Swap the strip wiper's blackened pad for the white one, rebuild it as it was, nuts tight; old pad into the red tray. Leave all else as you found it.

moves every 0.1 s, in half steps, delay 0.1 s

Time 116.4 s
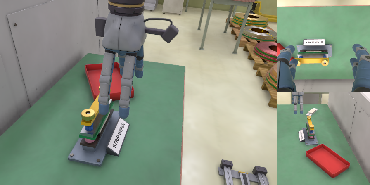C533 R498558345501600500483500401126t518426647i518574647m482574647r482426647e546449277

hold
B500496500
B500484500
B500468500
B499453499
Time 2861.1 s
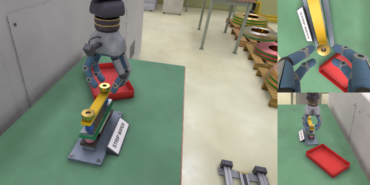C533 R486576380500600500416500554040t519472646i518528647m482527646r482473646e539457325

R511500487500616500500
R506500483498616500500
R504502481498616498500
R500500482498616498500
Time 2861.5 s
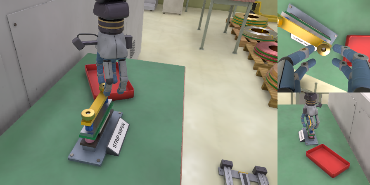C533 R487576377499600500481500598040t519472646i518528647m482527646r482473646e540455323

R498500482500616500500
R494500485500616500500
R490500485498616500500
R486500487498616500500
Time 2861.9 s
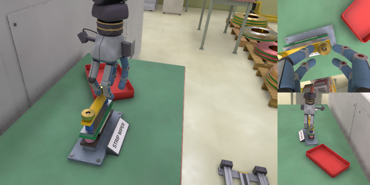C533 R487576373500600500558500581040t519472646i518528647m482527646r482473646e540455321

R485500490500616500500
R483500494500616500500
R484500498498616500500
R482500500498616500500
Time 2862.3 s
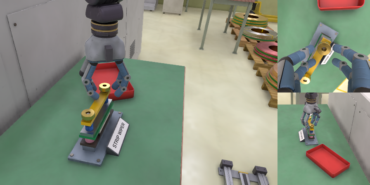C533 R484576371500600500599500513040t519472646i518528647m482527646r482473646e538455321

R482502504498616500500
R486500504500592500500
R494500503500548500500
hold
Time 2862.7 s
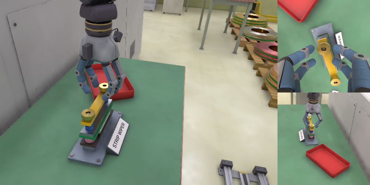C533 R481576372499600500584501446040t519472646i518528647m482527646r482473646e537456321

hold
hold
Rt500503500i500496500m500497500r500503500
Rt500506500i500495500m500496500r500504500
Rt500504500i500495500m500496500r500504500
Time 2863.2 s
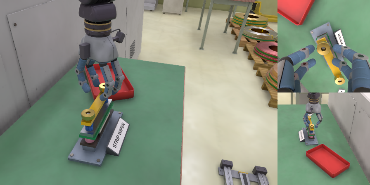C533 R481576372499600500583501445037t519474646i518527647m482526646r482474646e537456321

Rt500504500i500495500m500496500r500504500
Rt500504500i500495500m500496500r500504500
Rt500504500i500495500m500496500r500504500
Rt500499500i500499500m500496500r500504500
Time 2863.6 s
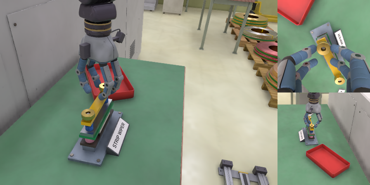C533 R481576372499600500583501445027t519478647i518522647m482522646r482478646e537456321

Rt500504499i500493498m500495499r500505499
Rt500508497i500487495m500490496r500510496
Rt500512495i500482493m500486494r500514494
R500500500500496500500t500511496r500511496
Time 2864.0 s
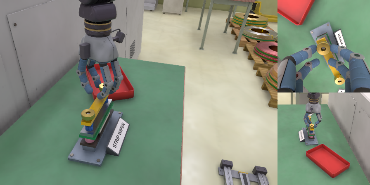C533 R481576372500600500583501445025t519479646i518520646m482514644r482486644e537456321

R502500500500486500500t500512496i500482494m500493498r500507498
R504498498500470500500
R508498497500450500500
R512498497500426500500
